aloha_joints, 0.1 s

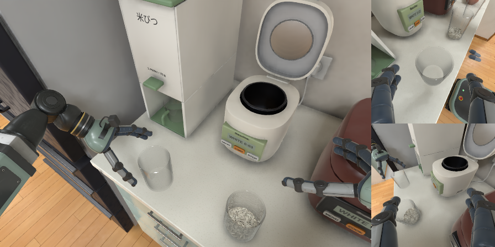R joints 22 98 180 59 -96 7, 671 -202 236, 29 80 -52, 93 -36 -3, 126, tips 0 -75 146, 12 74 147, -12 74 147. L joints 21 91 8 45 -85 7, 534 176 117, 35 -62 -71, -87 -49 0, 126, tips 0 76 145, 12 -74 146, -12 -73 146. Torso joints 621. Camera 338 -159 637, 51 43 -74, 59 -80 -6
[0.374, 1.593, 0.008, 0.779, -1.487, 0.115, 1.00, 0.000, 0.076, 0.145, 0.012, -0.074, 0.146, -0.012, -0.073, 0.146, 0.392, 1.710, 0.180, 1.031, -1.680, 0.130, 1.00, 0.000, -0.075, 0.146, 0.012, 0.074, 0.147, -0.012, 0.074, 0.147, 0.621]

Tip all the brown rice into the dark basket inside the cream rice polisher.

[0.442, 1.713, 0.010, 0.785, -1.621, 0.151, 1.00, 0.000, 0.075, 0.146, 0.012, -0.074, 0.146, -0.012, -0.074, 0.146, 0.392, 1.710, 0.180, 1.031, -1.680, 0.130, 1.00, 0.000, -0.075, 0.146, 0.012, 0.074, 0.147, -0.012, 0.074, 0.147, 0.621]
